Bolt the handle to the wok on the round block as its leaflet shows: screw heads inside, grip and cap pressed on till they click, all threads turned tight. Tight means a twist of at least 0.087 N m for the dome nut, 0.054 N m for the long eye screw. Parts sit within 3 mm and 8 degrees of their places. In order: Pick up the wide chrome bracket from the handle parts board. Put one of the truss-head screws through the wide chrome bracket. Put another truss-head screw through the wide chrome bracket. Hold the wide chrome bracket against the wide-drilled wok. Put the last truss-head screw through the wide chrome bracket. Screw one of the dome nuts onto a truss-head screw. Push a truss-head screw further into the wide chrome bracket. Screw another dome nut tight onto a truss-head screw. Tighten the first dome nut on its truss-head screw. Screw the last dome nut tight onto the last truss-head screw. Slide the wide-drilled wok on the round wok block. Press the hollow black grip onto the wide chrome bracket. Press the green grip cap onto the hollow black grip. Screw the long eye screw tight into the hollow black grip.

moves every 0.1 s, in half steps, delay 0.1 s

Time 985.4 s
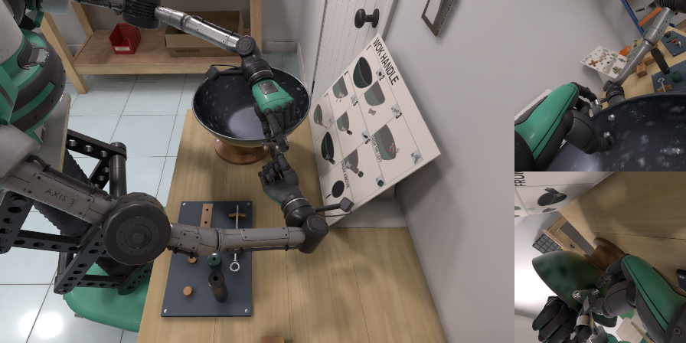C552 R510636373466444576485583554007t516531624i516563625m506544574r490541566l479539560e453608307 L509628371518587455468549581043t514490624i514409625m506455563r490457556l478458551e425588458

Lt504480498
Rt500492501
Rt499492501
hold
Rt499492502 Lt503481498
Li500517500
Rt499491502
hold
Li501515501
hold
Rt499490501
hold
Li500516500
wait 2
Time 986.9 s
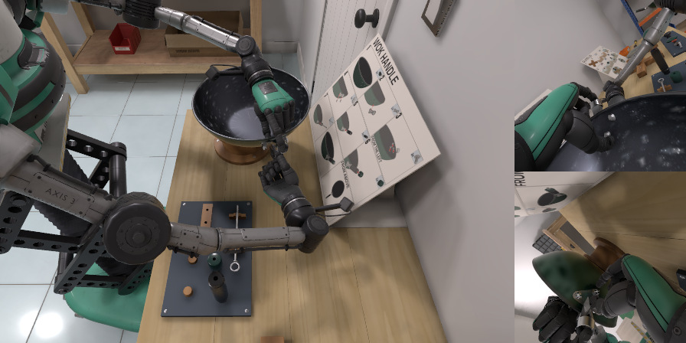C552 R510636373466444576485583554008t515530624i516563625m506544574r490541566l478539560e453608307 L509628371518587454468549581043t515490624i515410625m506455563r490457556l478458551e425588458

hold
Rt500490502
hold
Rt500489502
hold
Rt499489502
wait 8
Rt500488501
hold
hold
hold
Lt502481498
R500498500500498500500
R499500498501494497500
R499500498502490495500 Lt503481498
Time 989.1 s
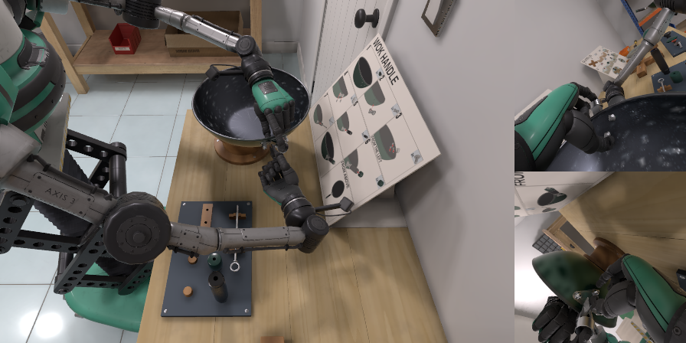C552 R510636373465444576485583554009t515529624i516563625m506544574r490541566l478539560e453607308 L509628371518587455468549581043t515490624i515410625m506455563r490457556l478458551e425588458

hold
R498496501t498490501
Lt502480498
R498496501499500498500t497491501 Lt502481499
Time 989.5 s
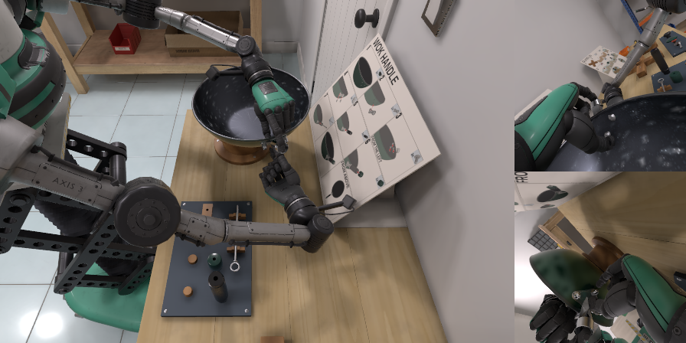C552 R509637372461445574484583554010t517528624i516562625m506544574r490541566l478539560e456604312 L509628371518587454468549581043t515490624i515410625m506455563r490457556l478458551e425588458

hold
Lt502481498
Rt496491502
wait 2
Rt496492501
hold
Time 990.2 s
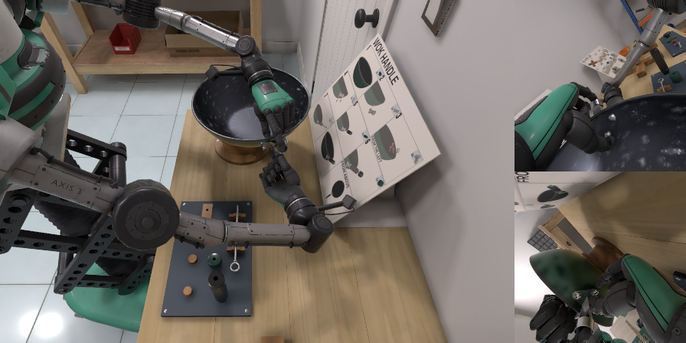C552 R509637372461445574485583554009t516529625i516563625m506544574r490541566l478539560e456605312 L509628371518587455468549581043t515491624i515410625m506455563r490457556l478458551e425588458

hold
Rt496492501
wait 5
Rt496492501
Rt495492501 Lt501481498
hold
hold
Rt496493500
hold
hold
Rt496493501
hold
hold
Li501515501
hold
hold
hold
Rt498499501i500498500
Rt500502500
Rt501512497i501488497m500500498r500500498l501500498
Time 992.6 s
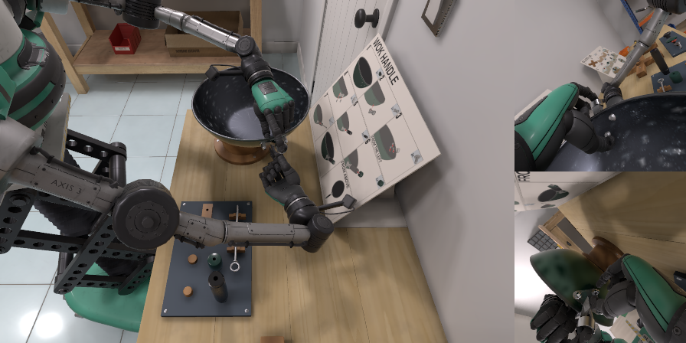C552 R509636372461445574485583554007t515531624i516561625m506544574r490541566l478539560e456605312 L509628371518587454468549581043t515490624i516410625m506455563r490457556l478458551e425588458

Rt502521493i503479492m500500497r500500497l501500497 Lt502480498
Rt503520493i504480492
Rt502513496i503487495m500500497r500500497l501500497
Rt502505499i501495499m500500497r500500497 Lt502481498
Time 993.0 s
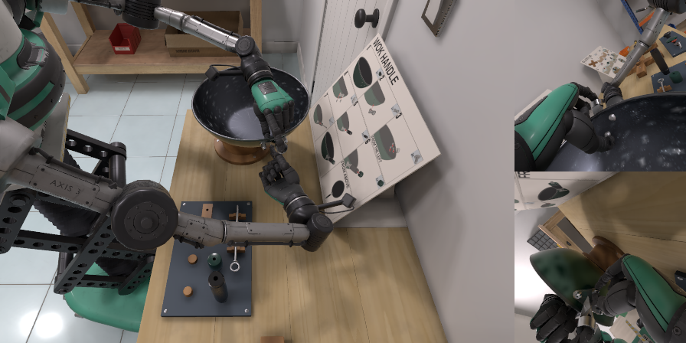C552 R509636373461445574485583554000t514536623i518556624m506544572r490540563l479539557e456605311 L509628371518587454468549581043t515490624i516409625m506455563r490457556l478458551e425588458

Rt502503499i498497499m500500497l500500498
Rt501502499i498499499m501500497r500500497l500500498
Rt501501500i499499500m501500497l500501498
Rt501500500i499500500m500500498r500501499l500501499
Rm499500500l500501501 Li500517500
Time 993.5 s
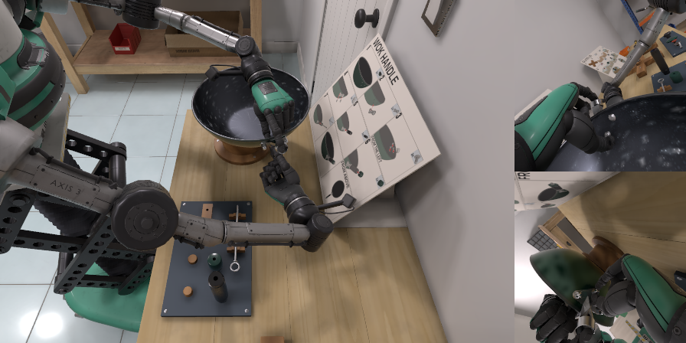C552 R509636372461445574485583554002t515534624i516558625m507544567r490540559l479540554e456605311 L509628371518587454468549581043t515490624i516409625m506455563r490457556l478458551e425588458

Rt501501500i500499500m500500502r500501501l500500502
Rr500500502
Rt500501500i500499500m500500503r500500502l500499502
Rr500500502
Rm500500502r500500502
Rm500500502l501500501
Rl501500501
R500500500504504494500r500500501
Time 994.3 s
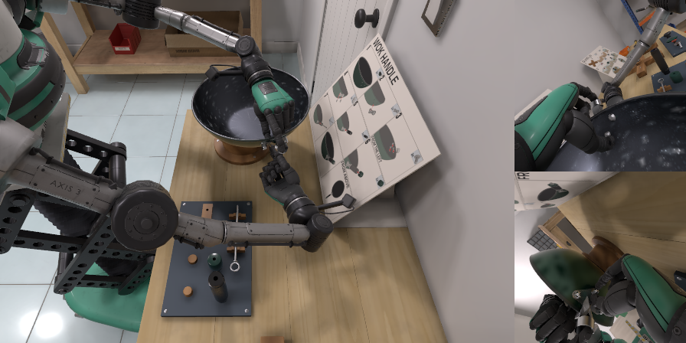C552 R509636372461445574485583554003t515534624i516558625m506544571r490541563l479539557e456605311 L509628371518587455468549581043t515490624i516410625m506455563r490457556l478458551e425588458

R500500500506510484500t500500501m500500501l500500501
R500500500509516478500
R500498500508516476500i500500499r500500501l500500501
R502498499508516476500t500502500i500499500
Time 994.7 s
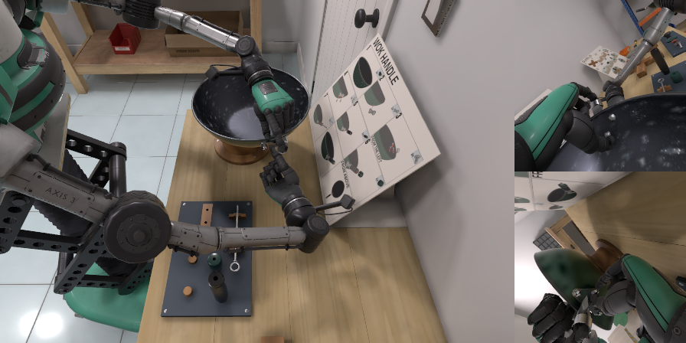C552 R509636373460446574499581558003t515533625i516558625m506544572r490541564l479539558e451609305 L509628371518587455468549581043t515490624i515410625m506455563r490457556l478458551e425588458

R502498499508516476500 Lt503481498
R500500500510518475500
R500500500508518476500t500501499
R500500500507512483500m500500501e483510484
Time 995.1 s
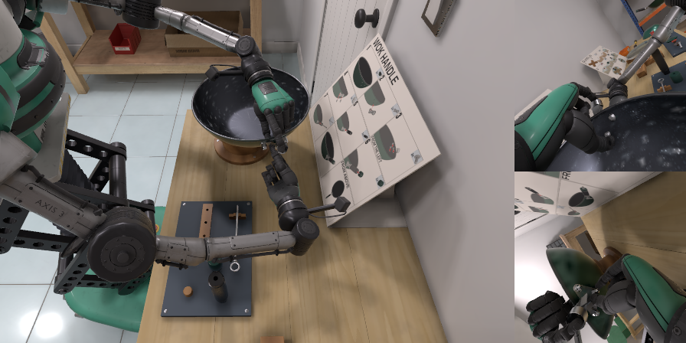C552 R509636373459449576520576562002t515534625i516558626m506544572r490541565l479539558e445614301 L509628371518587454468549581043t515490624i515410625m506455563r490457556l478458551e425588458

hold
R500500500 Li500516501
hold
hold
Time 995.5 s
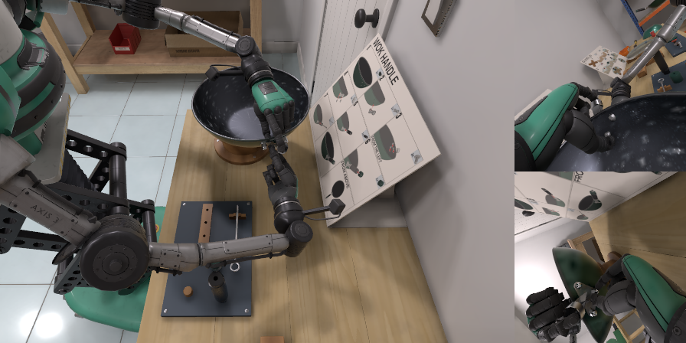C552 R509636373459449576526573563002t515534624i516558626m506544573r490541565l479539558e445614300 L509628371518587454468549581043t515490624i515409625m506455563r490457556l478458551e425588458

hold
hold
R501500502
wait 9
Rt500502500i501498500
Rt501510498i502490497m500500499
Rt501520493i503481492m500500497r500500497l500500498
Rt503528487i505473486
Rt503528487m500500497l501501497
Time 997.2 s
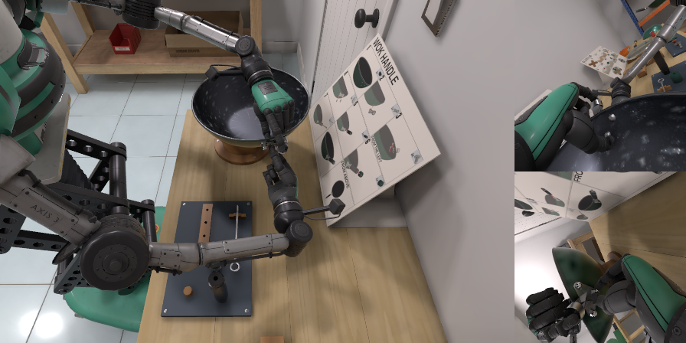C552 R509636373459449576526573563000t515536624i516555625m507544572r490541563l479539557e445614300 L509628371518587454468549581043t515490624i515409625m506455563r490457556l478458551e425589458

Rm500500497r500500497
Ri505474487m500500497l501501498
Rm500500497r500500497l500500498
hold
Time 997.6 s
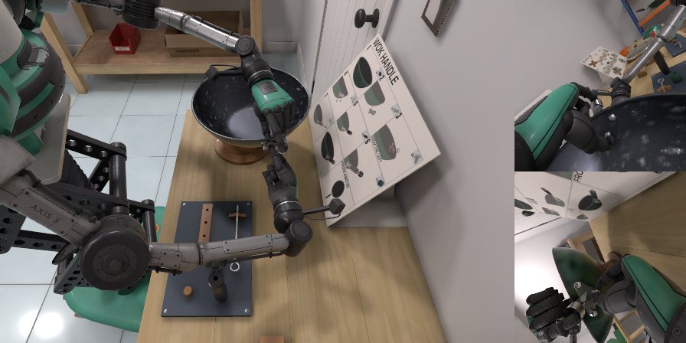C552 R509636373459449576526573563000t515537624i516555625m507544568r490541560l479540554e445614300 L509628371518587454468549581043t515490624i515409625m506455563r490457556l478458551e425589458

Rm500500497r500501497l500500498
hold
hold
R500502500494496512500m500501498r499501499l500501499
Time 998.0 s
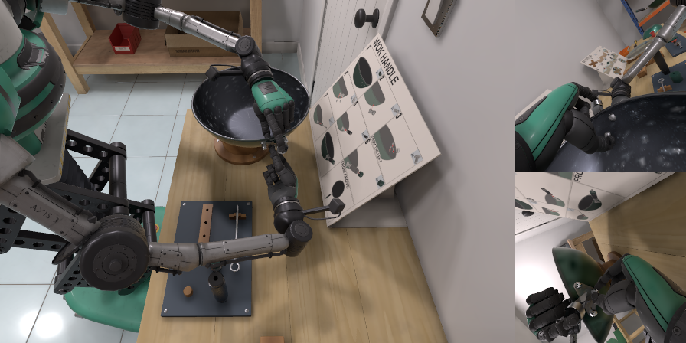C552 R509636373459449576526573563000t515537624i517555625m507544565r490542557l479540552e445614300 L509628371518587454468549581043t515490624i515409625m506455563r490457556l478458551e425589458

R500502500493490523500
R500502500493492519500
hold
hold
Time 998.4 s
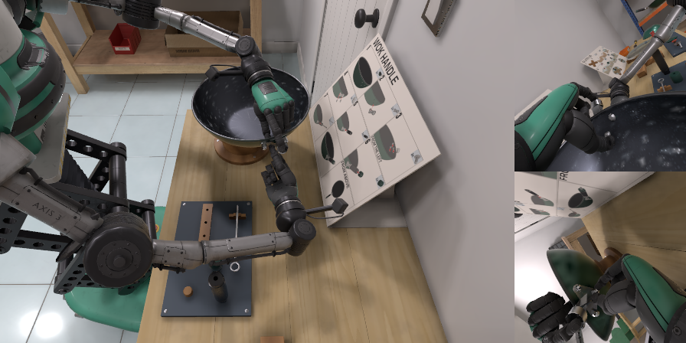C552 R509636373462448576515578561000t514536624i517555625m507545563r490542557l478541552e446613301 L509628371518587454468549581043t515490624i515409625m506455563r490457556l478458551e425589458

hold
R500500500497496512500
R500502500495492522500t505528488m500500499r500501499l500500499
R500502500497492517500
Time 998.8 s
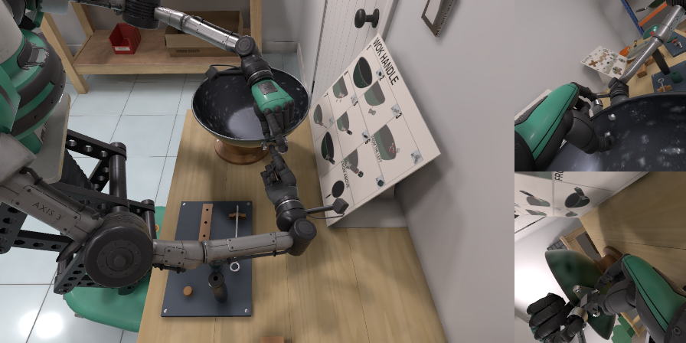C552 R509636373464446576507580560000t513536624i517555625m507545563r490543556l478541551e447612301 L509628371518587454468549581043t515490624i515409625m506455563r490457556l478458551e425589458

R500500500499496507500
R500500500
Rt507528487
hold
R499500498500500504500
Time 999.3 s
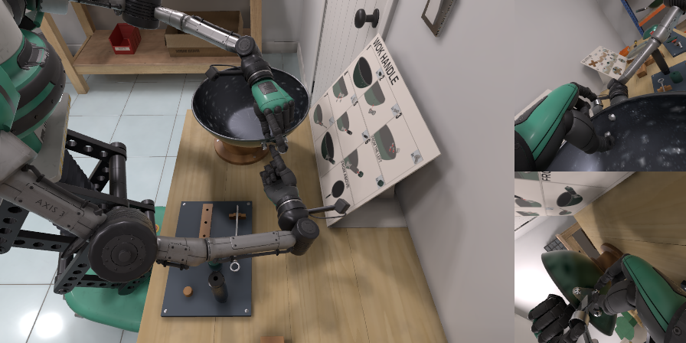C552 R509636373464446576503580559000t513536624i517555625m507545563r490543556l478541551e448611302 L509628371518587454468549581043t515490624i515409625m506455563r490457556l478458551e425589458

R499500498495498513500
R499500498494496516500
R499500498496498511500t508528487 Lt502481498
hold
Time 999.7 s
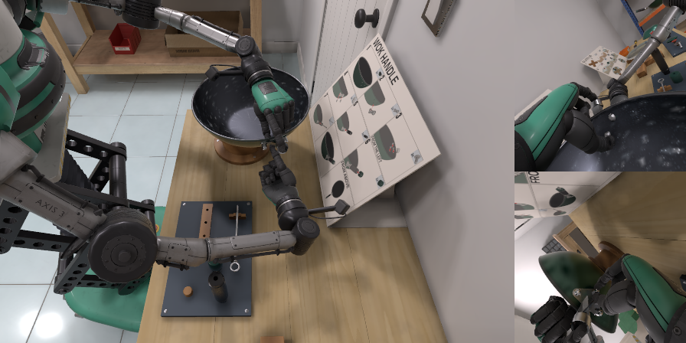C552 R509636373468445577496582557000t513537624i517555625m507545563r490543556l478541551e448611302 L509628371518587454468549581043t515490624i515409625m506455563r490457556l478458551e425589458

hold
hold
R500502500498498510500
R497502499495496518500t509528487i504475487
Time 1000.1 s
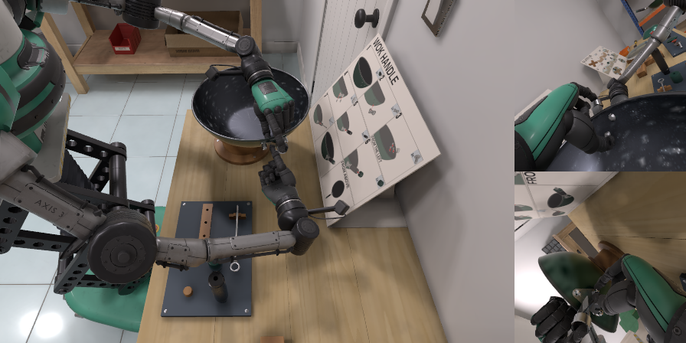C552 R509636373469444577494582557000t513537624i517555625m507545563r490543556l478541551e448611302 L509628371518587454468549581043t515490624i515409625m506455563r490457556l478458551e425589458

R497500499496496515500
R500500500
hold
Rt511528487
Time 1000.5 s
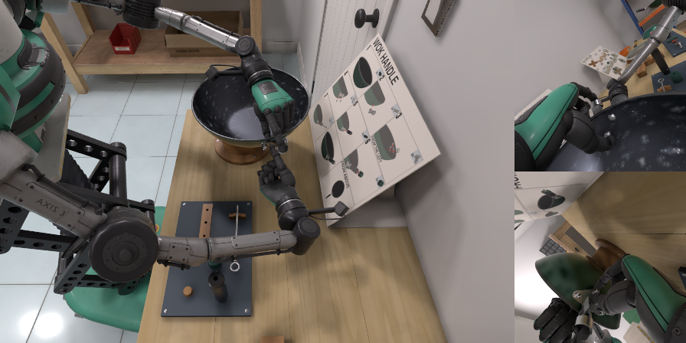C552 R509636373472444578487583555000t513537624i517555625m507545563r490543556l478541551e449611302 L509628371518587454468549581043t515490624i515409625m506455563r490457556l478458551e425589458

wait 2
R499500498495500509500
R499500498493500517500
hold
R500500500498500505500t512529487
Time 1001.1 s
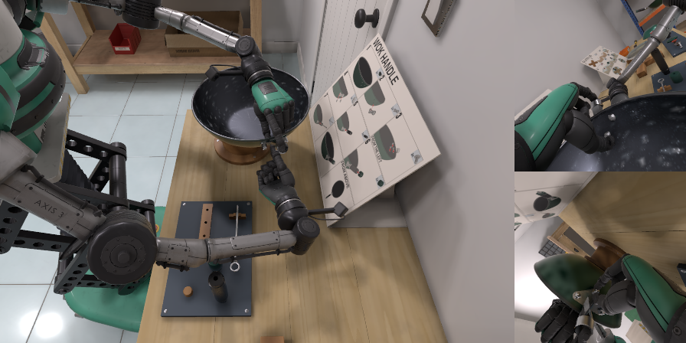C552 R509636373475445579483583553000t513537624i517555625m507545563r490543556l478541551e448611301 L509628371518587454468549581043t515490624i515409625m506455563r490457556l478458551e425589458

Lt503481498
hold
hold
R500500500497498508500
R499500498495498513500t514529486i504476488
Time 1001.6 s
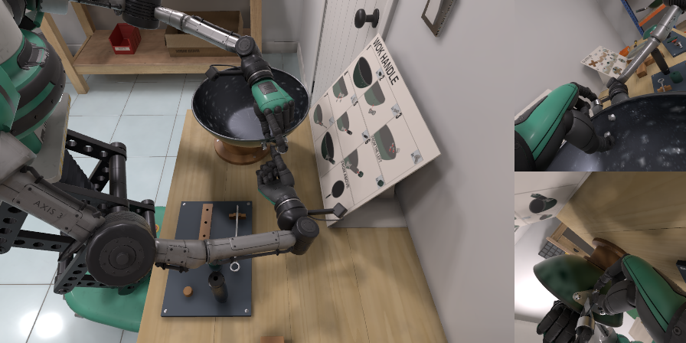C552 R509636373476445580481583552000t513537624i517555625m507545563r490543556l478541551e448611300 L509628371518587454468549581043t515490624i515409625m506455563r490457556l478458551e425589458

R499500498496498511500
hold
hold
Rt506527487i504479490 Lt501483498
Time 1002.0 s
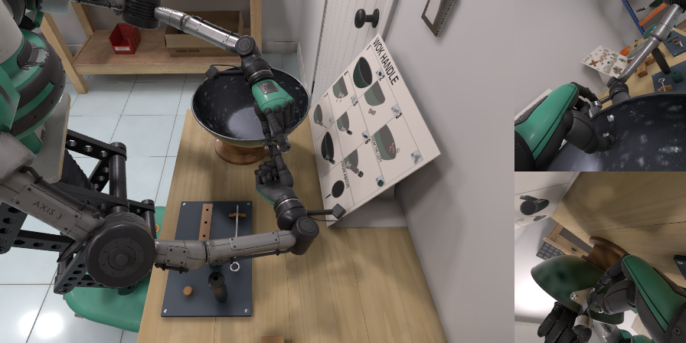C552 R508636372478445581475583550000t519538624i517553624m507545562r490543556l478541551e448611300 L509628371519587455468549581042t516489624i513409625m506455563r490457556l478458551e425588458

Rt499525489i505478488
Ri503487493 Li503518500
R500500504t492514494i502493496m500500501
Rt491510496i501496498r500500501l501500501 Lt498487499
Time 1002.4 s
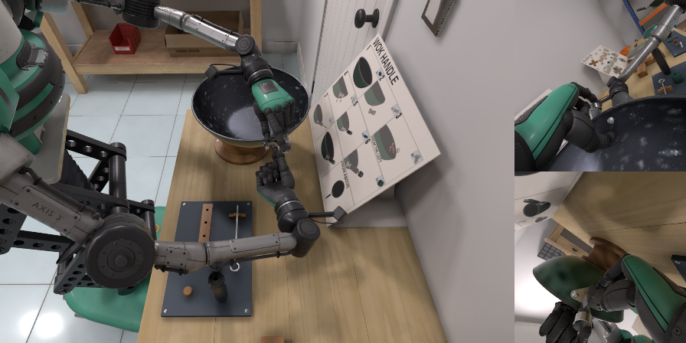C552 R509636371479445581476583550000t527545621i519542620m507545562r490543556l478541551e448611300 L509627371518587455467549581038t518485624i513411625m506455563r490457556l478458551e425588458

R497498504t491511495i501494497m500499502r500499502
Rt491512495i502493496
Rt490514495i501491496l500500501
Rt490514494i501490495
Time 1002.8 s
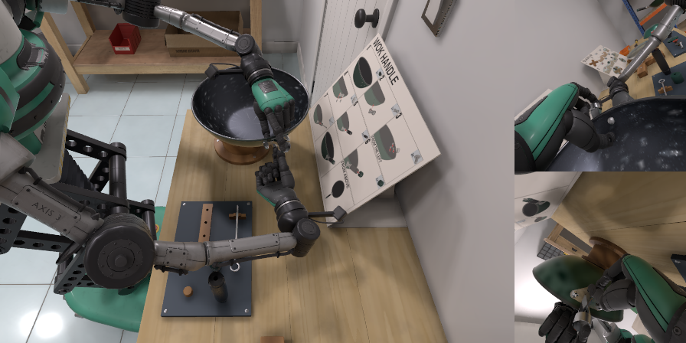C552 R509636371479445581475583550000t529545621i519543621m507544564r490542557l478541552e448611299 L509627371518587455467549581037t518485624i513411625m506455563r490457556l478458551e425588458

R501500502500500500500t491514493r500500499
Rt492515492i501489494
R501500502i501489493m500501499l501500499
Rt493516491i501488492r500501499
Rt493516491i500488492l500500499 Lt498487498
Rt493515491i499488493m500500499
R502500499i498489493
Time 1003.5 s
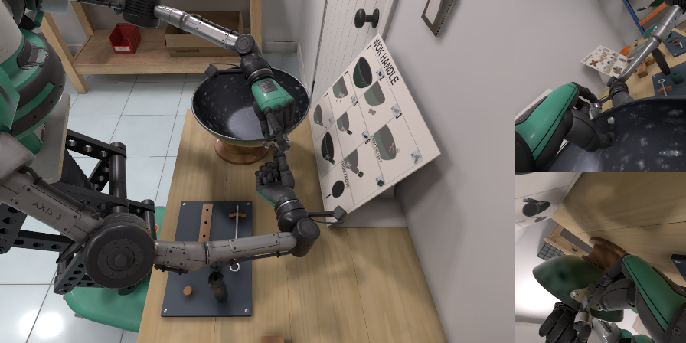C552 R509636371479445581475583550000t529547620i520543620m507545564r490543556l478541551e448611300 L509627371518587455467549581037t518485624i513411625m506455563r490457556l478458551e425588458

Rt493514491
Rt497513492i497490494
Rt496509494i496493496m500500502r500499501l501500501
Rt494496500i492507503m500499506r500499502l501499504
